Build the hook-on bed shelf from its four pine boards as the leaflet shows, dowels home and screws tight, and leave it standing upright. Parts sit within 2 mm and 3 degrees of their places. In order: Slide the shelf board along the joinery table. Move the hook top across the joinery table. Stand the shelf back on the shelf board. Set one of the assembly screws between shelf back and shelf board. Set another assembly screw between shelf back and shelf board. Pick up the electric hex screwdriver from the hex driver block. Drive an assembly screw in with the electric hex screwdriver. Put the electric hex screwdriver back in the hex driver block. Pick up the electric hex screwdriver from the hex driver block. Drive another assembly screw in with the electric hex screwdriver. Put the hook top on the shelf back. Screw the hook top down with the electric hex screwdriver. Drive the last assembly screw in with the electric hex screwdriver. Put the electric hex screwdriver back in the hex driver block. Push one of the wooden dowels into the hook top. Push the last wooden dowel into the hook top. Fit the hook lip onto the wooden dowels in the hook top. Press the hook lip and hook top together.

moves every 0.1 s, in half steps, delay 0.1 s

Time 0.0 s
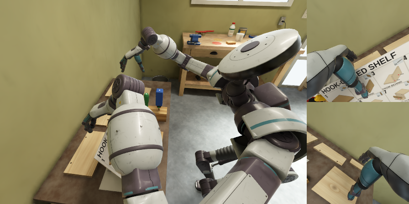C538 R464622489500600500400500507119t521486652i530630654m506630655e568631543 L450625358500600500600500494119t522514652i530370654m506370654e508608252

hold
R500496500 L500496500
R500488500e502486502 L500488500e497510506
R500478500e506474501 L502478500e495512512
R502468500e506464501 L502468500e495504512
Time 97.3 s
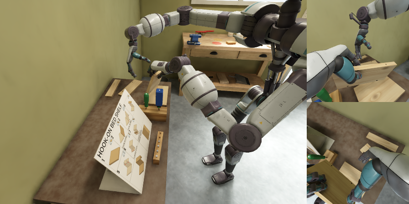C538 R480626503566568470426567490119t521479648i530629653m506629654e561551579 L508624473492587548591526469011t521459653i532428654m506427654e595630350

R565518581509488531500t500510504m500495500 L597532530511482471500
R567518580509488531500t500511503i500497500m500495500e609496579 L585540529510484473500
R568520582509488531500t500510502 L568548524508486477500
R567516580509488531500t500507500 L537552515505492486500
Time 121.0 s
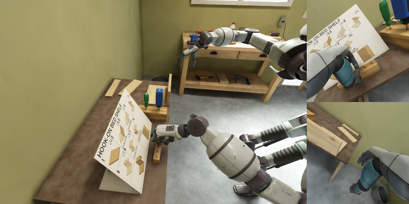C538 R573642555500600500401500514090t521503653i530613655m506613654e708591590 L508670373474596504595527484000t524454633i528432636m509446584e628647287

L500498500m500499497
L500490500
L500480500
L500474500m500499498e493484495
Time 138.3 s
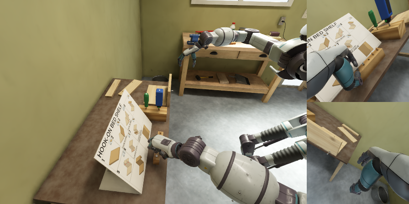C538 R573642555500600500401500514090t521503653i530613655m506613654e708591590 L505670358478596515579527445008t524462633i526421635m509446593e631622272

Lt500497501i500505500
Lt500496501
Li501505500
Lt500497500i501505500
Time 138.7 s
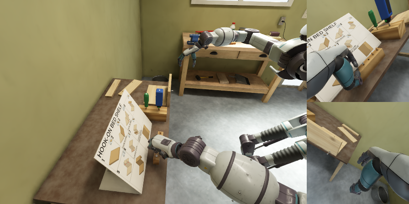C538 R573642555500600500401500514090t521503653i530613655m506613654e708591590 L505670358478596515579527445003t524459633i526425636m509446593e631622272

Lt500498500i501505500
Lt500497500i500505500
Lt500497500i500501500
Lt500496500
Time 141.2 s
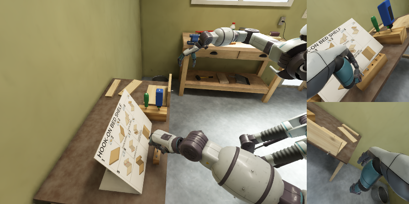C538 R573642555500600500401500514090t521503653i530613655m506613654e708591590 L505660358478596515579527445000t525454633i527431635m509445583e630619271

L500482500
L500488500
hold
hold
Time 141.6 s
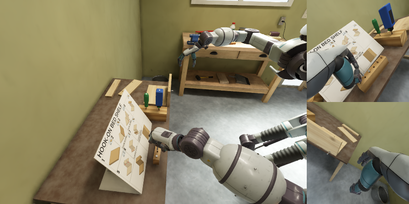C538 R573642555500600500401500514090t521503653i530613655m506613654e708591590 L505657358478596515579527445000t525454633i527431635m509445583e630619271

hold
hold
L500490500e500492498
L502476502e498482496
L507454513494502505500e494482499
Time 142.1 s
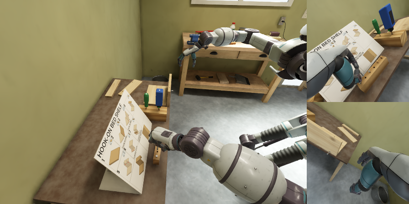C538 R573642555500600500401500514090t521503653i530613655m506613654e708591590 L505656358478596516579527445000t525454633i527431635m509445583e630618271

L513438529491506507500e490484503
L523430552483514512500e483482508
L532428567477518516500t500498499i501504498m500500499
L537434577475520516500i501503499
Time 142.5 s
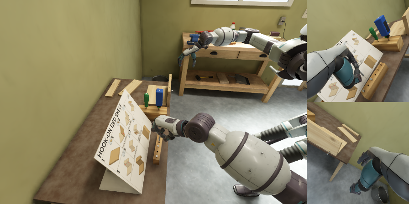C538 R573642555500600500401500514090t521503653i530613655m506613654e708591590 L508643365472596508573527438000t525454633i527432635m509445583e628614271

L537434575476520518500i501504498
L537442575476522518500t500497499m500499498
L537448577476522518500t500498499i500503498
L537456575476522518500m500500499e464486529
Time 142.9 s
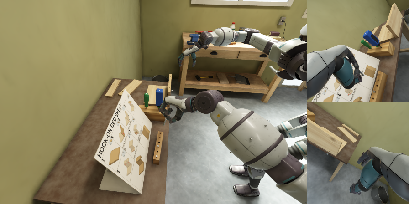C538 R573642555500600500401500514090t521503653i530613655m506613654e708591590 L515629381460592496559523423000t524454633i528432636m509445581e622611276

L537462575478522520500m500500501e466486529
L537468575480522520500e468488527
L537476573480522520500e468492529
L536482571480522522500e469496533
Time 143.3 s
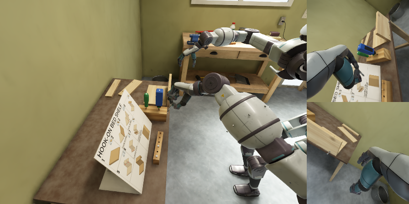C538 R573642555500600500401500514090t521503653i530613655m506613654e708591590 L523621398444582489541516410000t524454633i527432636m509445581e613608283

L537492573482524522500e473500531
L539502573482524522500e473506533
L536510571482524524500e477510530
L536520571484524524500e479516530
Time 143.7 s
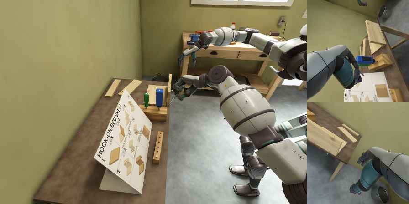C538 R573642555500600500401500514090t521503653i530613655m506613654e708591590 L530620412431571489525509404000t524454632i527432636m509445581e608609288

L536528571486524523500e481522530
L536540571486524525500e483530532
L536548569486524527500e487536531
L536556569488524527500e491542531
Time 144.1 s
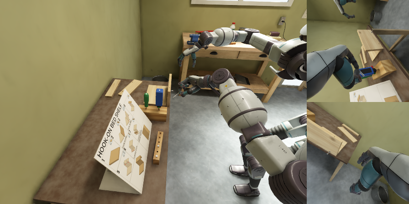C538 R573642555500600500401500514090t521503653i530613655m506613654e708591590 L537627429416554496505500400000t524454632i527432636m509445581e603615296

L536562569488524525500e493548533
L536570567490522527500e497554530
L536576567490522527500e499560532
L534582567492524527500e505566532
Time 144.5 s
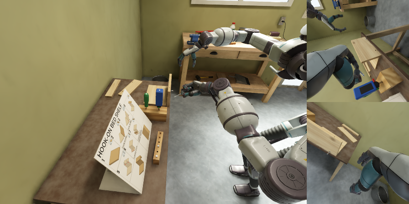C538 R573642555500600500401500514090t521503653i530613655m506613654e708591590 L544639442408540505491492401000t524454632i527432636m509445581e602623302

L532582565492524527500
L532586561494522527500i501504498
L531588559494520527500t501497499m500500499
L529590558494520525500t501496499i501505497m500500498
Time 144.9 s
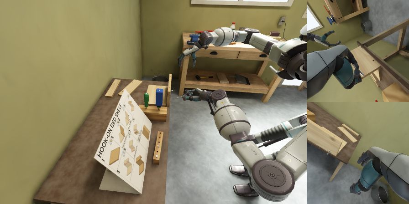C538 R573642555500600500401500514090t521503653i530613655m506613654e708591590 L550656457404522519478484404000t524454633i527432636m509444581e604638309

L523588554494520523500i501506497e521562530
L506580548496516520500t500495498e519552528
L489570539497514516500t500494497i501507496e515542529
L474552524499508510500m500500499e508526521
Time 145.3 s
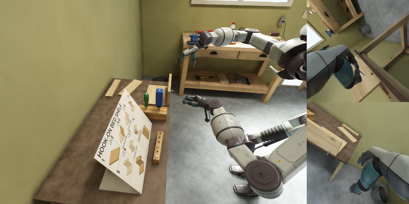C538 R573642555500600500401500514090t521503653i530613655m506613654e708591590 L553672469405508530469476408000t524454633i527432636m509445579e608651316

L463534511e501512514
L466518503
L478510500t501496499i501505497
L490504501t501498499i501503498
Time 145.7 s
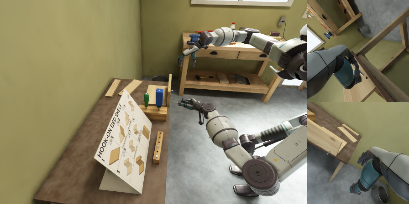C538 R573642555500600500401500514090t521503653i530613655m506613654e708591590 L547679471405505532468475409000t524454633i527432636m509445578e609656320

L496500500m500500502
hold
Lt500498499m500500502
hold
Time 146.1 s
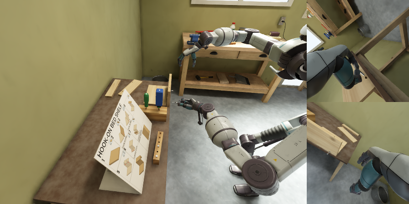C538 R573642555500600500401500514090t521503653i530613655m506613654e708591590 L546679471405505532468475409000t525454633i528432636m509445580e609655320

L494500499500498500500
L490500497500496498500
L488502495500496498500
L490500497500496500500
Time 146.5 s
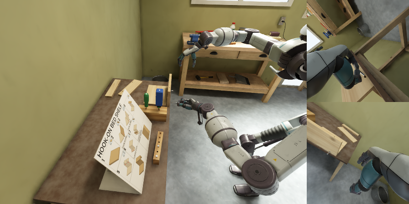C538 R573642555500600500401500514090t521503653i530613655m506613654e708591590 L545679471405506530469475408000t524454633i528432636m509445581e608655320

L494500499
hold
hold
L500500500500498500500
L498500500
